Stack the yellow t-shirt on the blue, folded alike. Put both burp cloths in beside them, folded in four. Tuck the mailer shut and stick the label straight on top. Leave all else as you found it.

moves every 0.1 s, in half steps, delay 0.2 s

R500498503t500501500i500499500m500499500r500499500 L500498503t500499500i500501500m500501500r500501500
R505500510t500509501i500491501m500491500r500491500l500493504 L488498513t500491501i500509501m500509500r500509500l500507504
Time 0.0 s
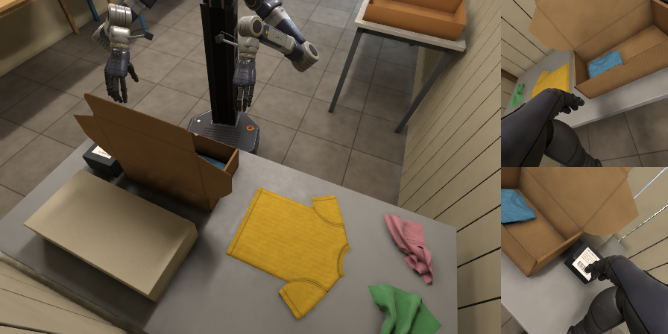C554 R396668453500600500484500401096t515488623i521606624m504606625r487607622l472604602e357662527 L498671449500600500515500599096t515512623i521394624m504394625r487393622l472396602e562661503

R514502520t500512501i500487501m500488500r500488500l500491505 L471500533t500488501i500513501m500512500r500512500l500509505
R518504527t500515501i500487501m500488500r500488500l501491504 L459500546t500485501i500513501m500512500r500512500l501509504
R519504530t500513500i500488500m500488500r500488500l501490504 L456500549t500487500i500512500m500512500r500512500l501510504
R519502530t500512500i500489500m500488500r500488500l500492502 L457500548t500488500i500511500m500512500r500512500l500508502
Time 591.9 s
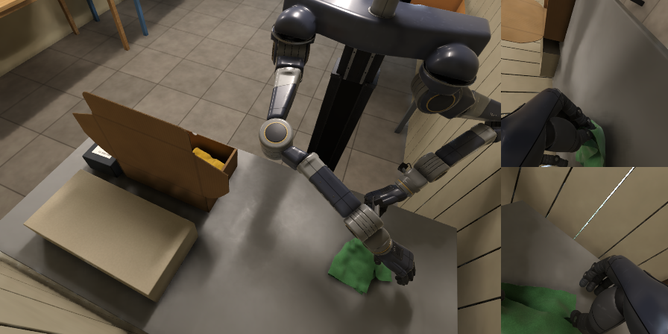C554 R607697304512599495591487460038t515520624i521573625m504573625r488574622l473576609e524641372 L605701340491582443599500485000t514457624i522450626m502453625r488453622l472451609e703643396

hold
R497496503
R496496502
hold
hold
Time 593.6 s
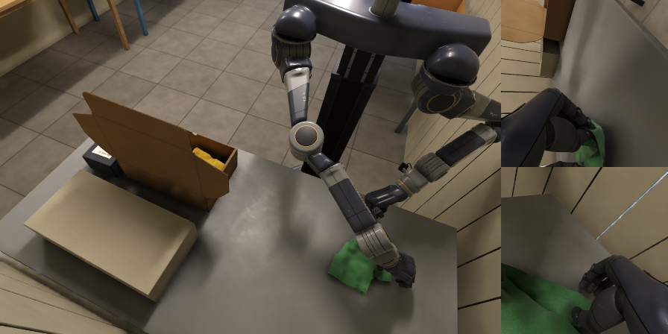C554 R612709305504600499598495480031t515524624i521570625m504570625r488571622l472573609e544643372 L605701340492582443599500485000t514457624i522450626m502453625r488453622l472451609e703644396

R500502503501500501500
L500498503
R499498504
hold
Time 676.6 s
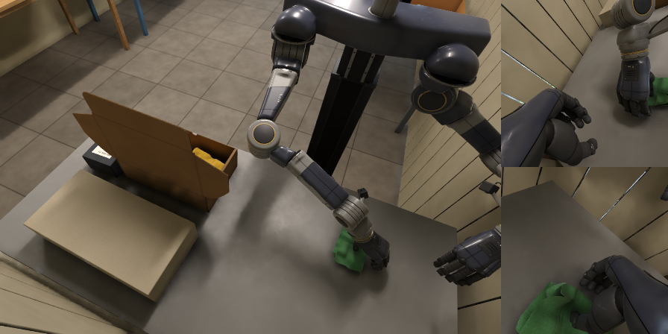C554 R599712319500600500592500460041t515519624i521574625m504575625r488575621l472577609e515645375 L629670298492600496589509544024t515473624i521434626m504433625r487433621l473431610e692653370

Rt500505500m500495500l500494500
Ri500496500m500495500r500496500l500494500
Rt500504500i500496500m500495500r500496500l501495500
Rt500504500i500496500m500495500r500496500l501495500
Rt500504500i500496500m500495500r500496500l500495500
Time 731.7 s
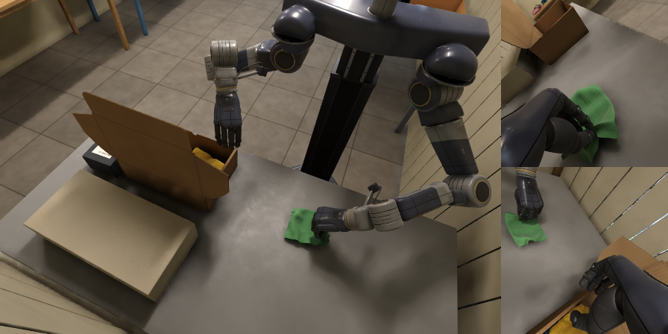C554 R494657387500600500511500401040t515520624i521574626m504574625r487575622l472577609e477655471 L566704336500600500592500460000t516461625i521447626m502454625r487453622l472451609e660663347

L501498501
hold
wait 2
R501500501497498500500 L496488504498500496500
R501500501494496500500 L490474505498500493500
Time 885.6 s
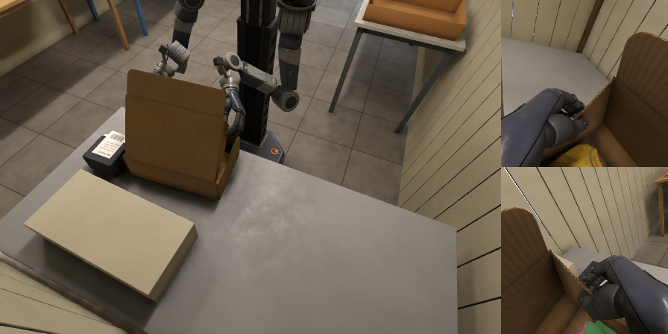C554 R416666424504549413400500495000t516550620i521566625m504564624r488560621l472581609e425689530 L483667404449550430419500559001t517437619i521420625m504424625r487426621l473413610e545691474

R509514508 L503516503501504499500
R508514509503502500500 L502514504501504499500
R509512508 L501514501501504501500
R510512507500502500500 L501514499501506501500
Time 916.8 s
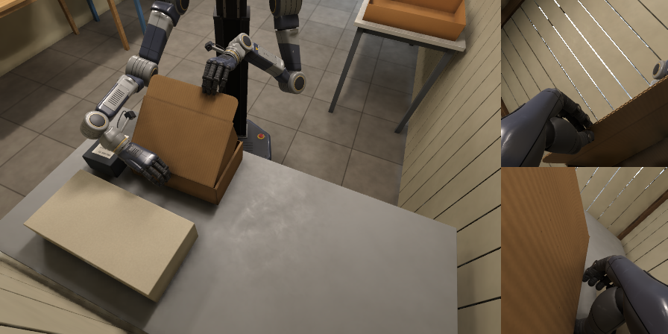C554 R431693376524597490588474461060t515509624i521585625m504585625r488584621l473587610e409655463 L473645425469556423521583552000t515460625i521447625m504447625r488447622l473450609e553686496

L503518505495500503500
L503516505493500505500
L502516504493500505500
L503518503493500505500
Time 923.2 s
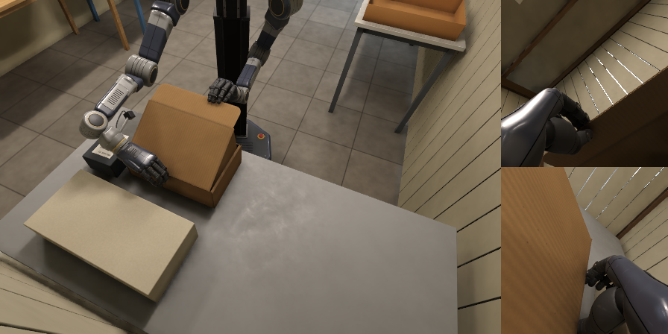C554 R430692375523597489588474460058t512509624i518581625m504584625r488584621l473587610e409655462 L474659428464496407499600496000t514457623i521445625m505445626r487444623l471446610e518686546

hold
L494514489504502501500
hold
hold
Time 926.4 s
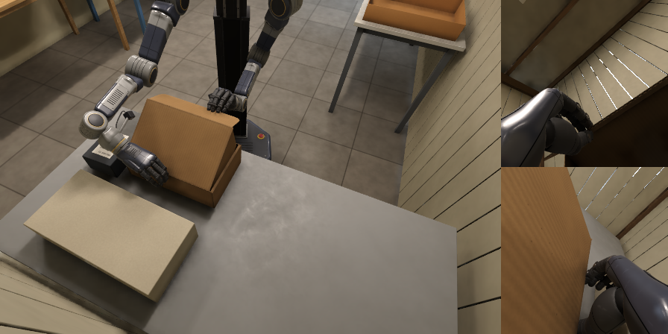C554 R430692375524597489588474460058t512509624i518581625m504584625r488584621l473587610e409655462 L473668427464495407498600496000t514460624i520446625m504445626r487446622l473450609e518687543

L497514495t502484494r501501500
L495514493m500506498
L495514493i500505498r500501500
L498514493l500499500
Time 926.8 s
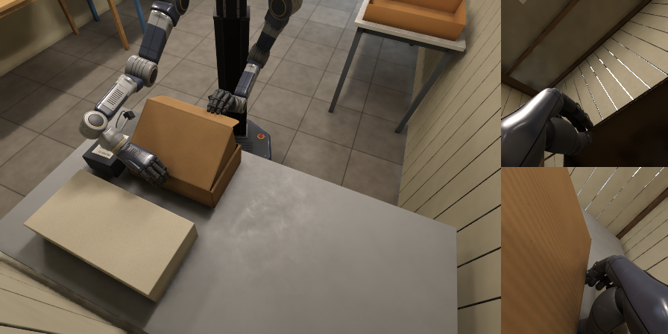C554 R430692375524597489588474460058t512509624i518581625m504584625r488584621l473587610e409655462 L473669426464495407497600495000t514461625i521446625m504445626r487446623l473449609e518687542

L498514493
L497514492
L497514492
L497516492
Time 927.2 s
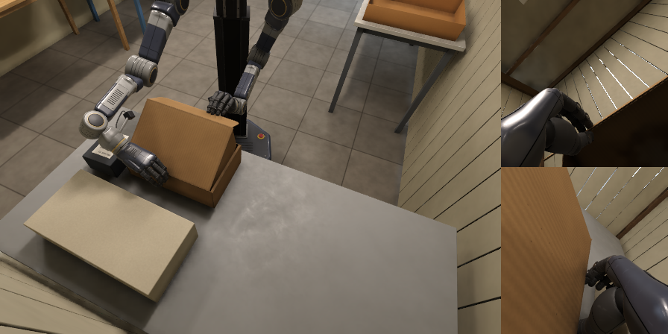C554 R430692375524597489588474460058t512509624i518581625m504584625r488584621l473587610e409655462 L473670426464494407497600495002t514461625i521445625m504443626r487446623l473448609e518687542

L497516492
L497514492
L498512493
hold
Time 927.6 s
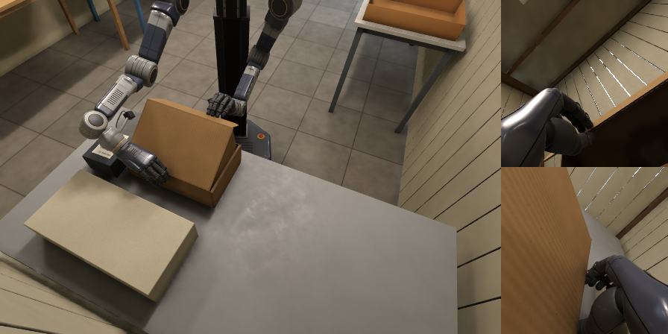C554 R430692375524597489588474460058t512509624i518581625m504584625r488584621l473587610e409655462 L473672425464494407497600495003t514462625i521445625m504443626r487446623l473448609e517688541

hold
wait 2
L497512495t500491497i500503499m500504499r500501500
L497514495t500499500i500501500m500501500r500501500
L498514496t500501500i500499500m500499500r500498500l500498500
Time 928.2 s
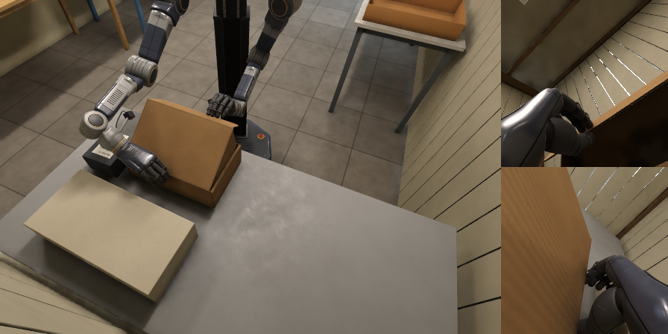C554 R430693375524597489588474460058t512509624i518581625m504584625r488584621l473587610e409655462 L473672425464494407497600495003t514462625i521445625m504443626r487446623l473448609e518688540

L500510497t500502500i500497500m500497500r500497500l500497500
L500508497t500502499i500496499m500497499r500496500l500495500
L499508499t500507499i500492500m500493499r500489499l500492500
L500508500t501513499i500483500m500490499r501484499l500484501
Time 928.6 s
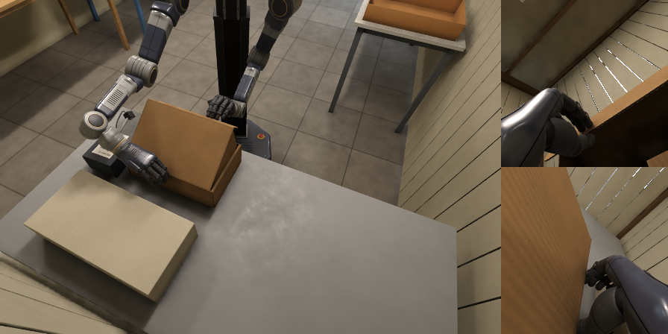C554 R431693375524597489588474460058t513509624i519581625m504584625r488584621l473587610e409655462 L472674424464496407498600496010t514466625i521442625m504439626r487443623l473446609e518688540

L500508500i500483500m500487499r501488499l500486501
L501508499t501506500i500487500m501490499l500490500
L501508499i500496500l500495500
L501508499i500501500
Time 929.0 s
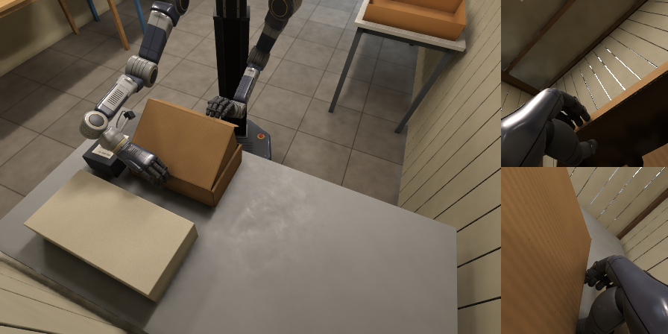C554 R431693375524597489588474460058t514509625i519581625m504584625r488584621l473587610e409655462 L472675424464496407498600497039t515478624i521423625m504424625r488427622l473429610e518688540

L503508500i500505500m500501500r500502500
Li500506500m500503500r500503500
Lm499504501
L501504499i500506501m499504501r500503500
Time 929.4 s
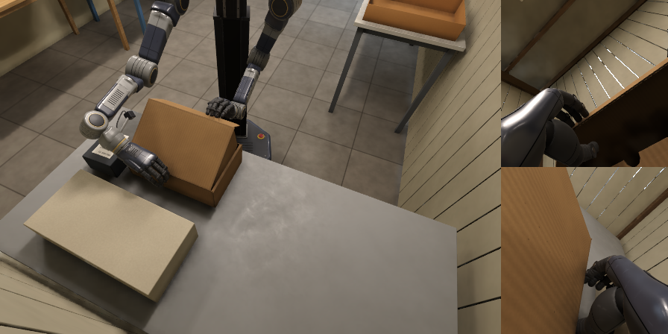C554 R431693375524597489588474460058t514509625i519581625m504584625r488584621l473587610e409655462 L472676424464496407498600496040t515478625i521423625m505423624r488427622l473426610e518688539

Li500505500m500504500
Li500505500m500504500
Lm500504500r500500499
hold
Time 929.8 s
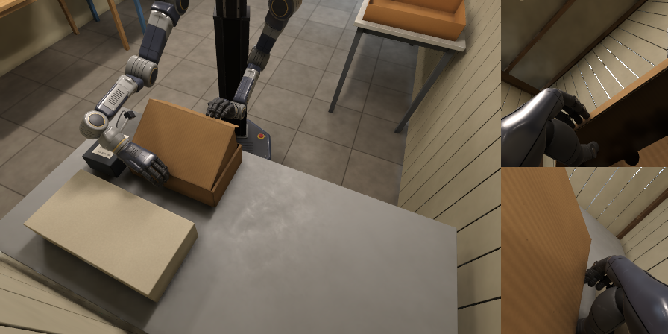C554 R431693375524597489588474460058t514509625i519581625m504584625r488584621l473587610e409655462 L472676424464496407498600496037t515478625i521427626m504426625r488430622l473426610e518688539

Li500503499r500499500
Lm500503500
L501502499505502497500
L501502499512502495500m500503500
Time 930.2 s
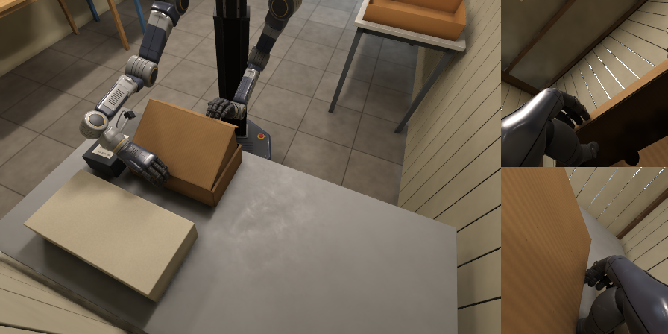C554 R431693375524597489588474460058t514509625i519581625m504584625r488584621l473587610e409655462 L472676424464496407498600496035t515478625i521428626m504427625r488429621l473426610e518688539

L500502500514500494500i500501500
L500504500514500494500
L501504499512502495500
L501504499512502495500
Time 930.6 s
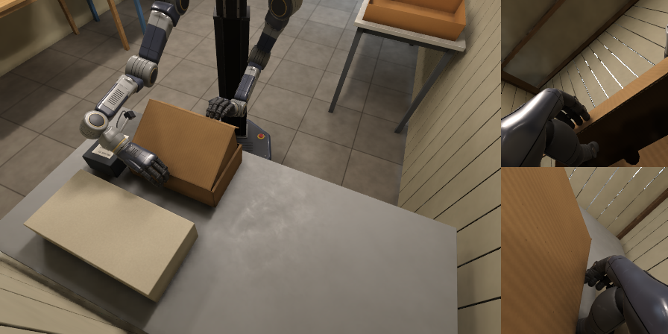C554 R431693375524597489588474460058t514509625i519581625m504584625r488584621l473587610e409655462 L472676425463503407501600503035t515478625i521428625m504428626r488429621l473426610e518687543

L501502499515502495500i500499500m501503499
L501502499515502495500
L501504499514500494500i500498500
L500504500514500494500i500501500
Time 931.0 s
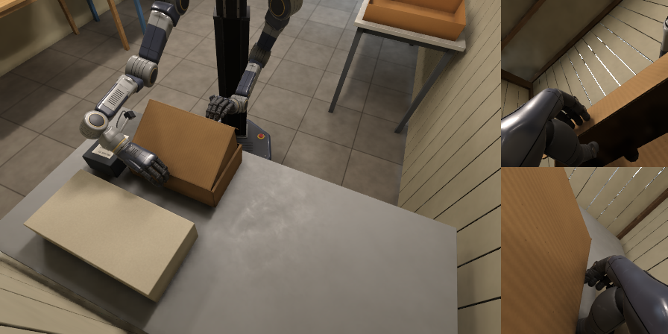C554 R431693375524597489588474460058t514509625i519581625m504584625r488584621l473587610e409655462 L472677424462514409504599513035t515478625i521428625m504428625r488429621l473426610e519687545

L500504500514502494500
L500504497512502495500m500502501
L500504497512500495500
L500504497512500495500
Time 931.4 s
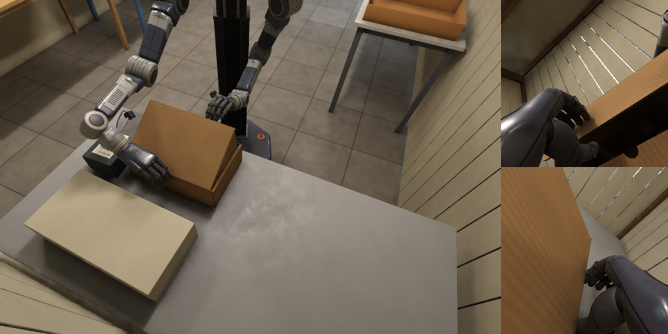C554 R431693375524597489588474460058t514509625i519581625m504584625r488584621l473587610e409655462 L472677425463523410508597521034t515478625i521429625m504429624r488429621l473426610e520686547

L500504497512500495500m500501501
L500504497512500495500m500500501
L500504497514500494500m500499501
L500506497514500494500
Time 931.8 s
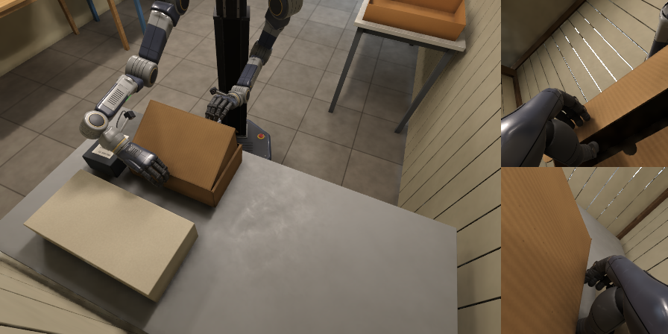C554 R431693375524597489588474460058t514510625i519581625m504584625r488584621l473587610e409655462 L472678424464532412511595530033t515478625i521429625m504430625r488429621l473426610e521686549

L500504497512502495500m500498501
L500504497512502495500
L500506497511500494500
L498506496511500494500m500498501
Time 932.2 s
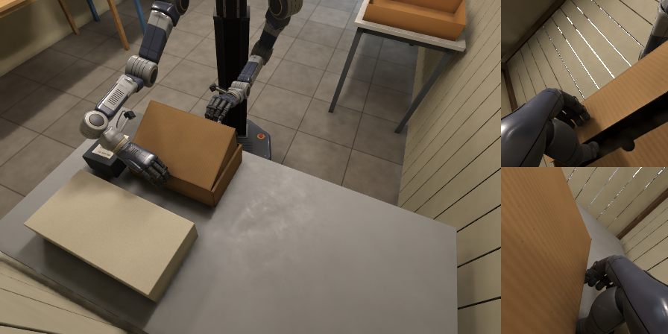C554 R431693375524597489588474460058t514510625i519581625m504584625r488584621l473587610e409655462 L472678424464540416514592537034t515478625i521428625m504430625r488429621l473426610e523687548

L498508496511500494500
L498508496512500495500m500498500
L500506494512500495500
L500508494510500495500m499498500
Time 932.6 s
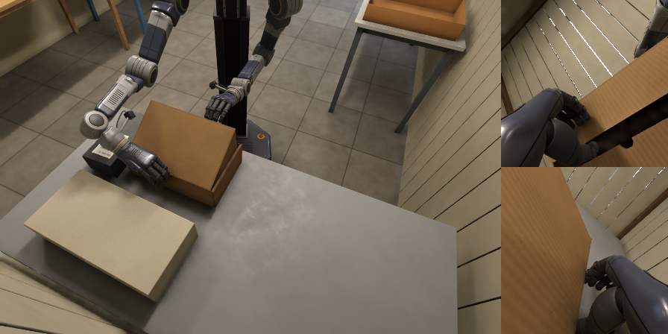C554 R431693375524597489588474460058t514510625i519581625m504584625r488584621l473587610e409655462 L472679424466547419517588544034t515478625i521428625m504429626r488429621l473426610e524687547

L498510496507500495500
L500512494
L500514494i500499501
L500514494
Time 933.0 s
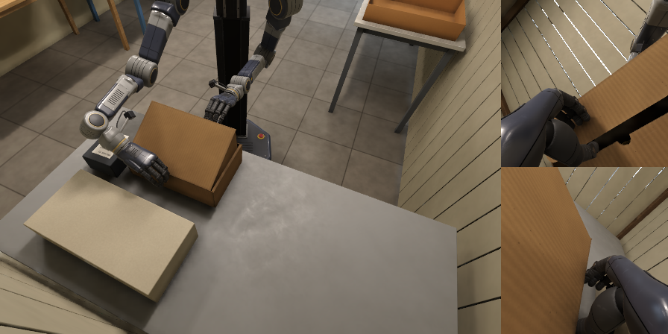C554 R431693375524597489588474460058t514510625i519582625m504584625r488584621l473587610e409655462 L471680423467552422520585549034t515478625i521430625m503428625r488429621l473426610e524688545

Lm501499501
Li500498501
Lm501499500
L501504499i500497500
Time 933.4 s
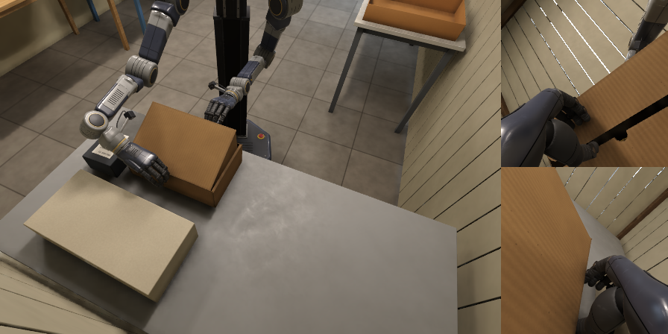C554 R431693375524597489588474460058t514510625i519582625m504584625r488584621l473587610e409655462 L471682422467553422520585549034t515478625i521430626m504428626r488429621l473426610e524688545

hold
Li501497500
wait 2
L501508499m499500501
L501512501i500497501
L501516501
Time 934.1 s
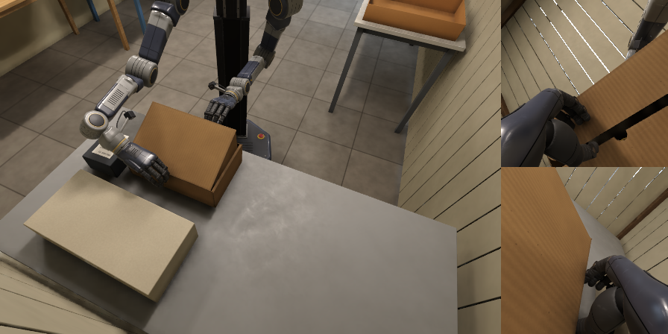C554 R431693375524597489588474460058t514510625i519582625m504584625r488584621l473587610e409655462 L471682422467553422520585549034t515478625i521429625m504427625r488429621l473426610e524688545

L503516500
L503514500i500498500m500501499
L503514500
L504514501
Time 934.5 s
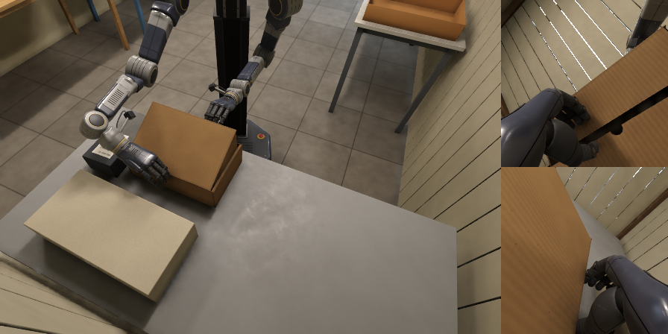C554 R431693375524597489588474460058t514510625i519582625m504584625r488584621l473587610e409655462 L471685422467553422520585549035t515478625i521428626m504428626r488429621l473426610e524688546

L503512503
L501512501
L503512503
L504512501
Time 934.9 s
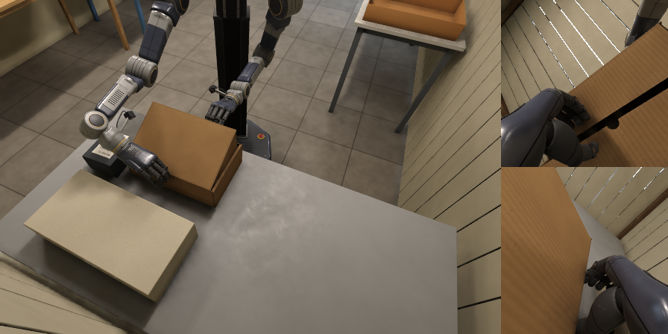C554 R431693375524597489588474460058t514510625i520582625m504584625r488584621l473587610e409655462 L471687423467553422520585549035t515478625i521428625m504428625r488429621l473426610e524687546

L504510501500500500500i500499500
L504510501
L501510501
L501510501i500500501
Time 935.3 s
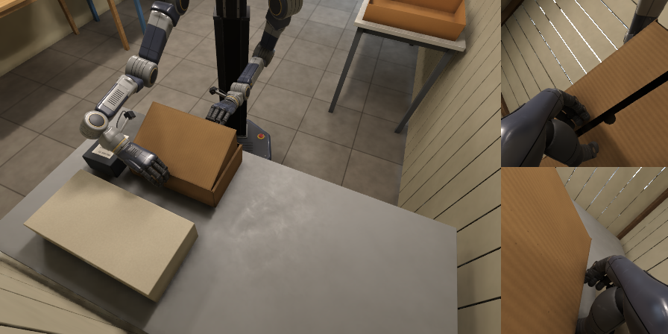C554 R431693375524597489588474460058t515510625i520582625m504584625r488584621l473587610e409655462 L471689423467553422520585549035t515478625i521428625m504428625r488429621l473426610e524687547

L503510503
hold
L503502500
hold
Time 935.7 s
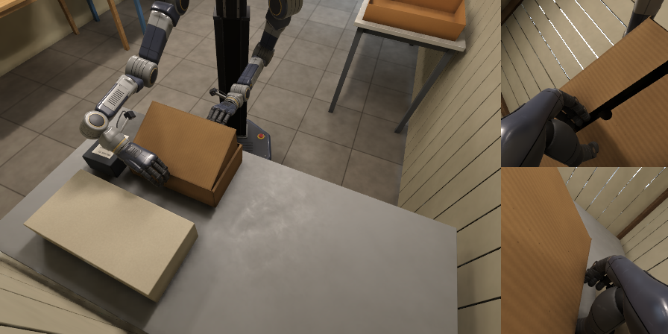C554 R431693375524597489588474460058t515510625i520582625m504584625r488584621l473587610e409655462 L471691423467553422520585549034t515478625i521428626m504429625r488429621l473426610e523687547

Li500501499m501499501
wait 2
L504500504t500508500i500492500m500489501r500492500l500492500
L506500508t500510500i500490500m500485501r500490500l500491500
L506498511m500485500l500492499
L506498511m500490500r500496500
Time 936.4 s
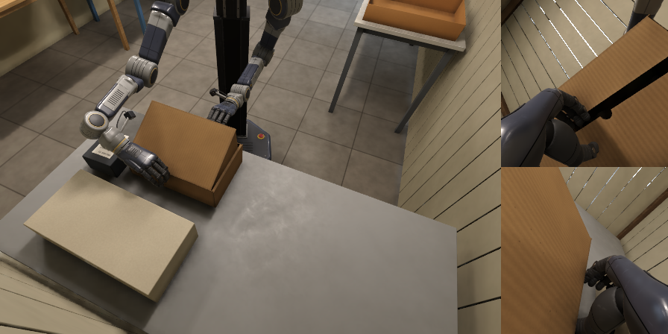C554 R431693375524597489588474460058t515510625i520582625m504584625r488584621l473587610e409655462 L472691424467553422520585549042t515482625i521424625m504425625r488424622l473422610e524687548

L506500511
L506500511m500499500
L506494514504500498500m500501500
L508490518508500497500m500503500
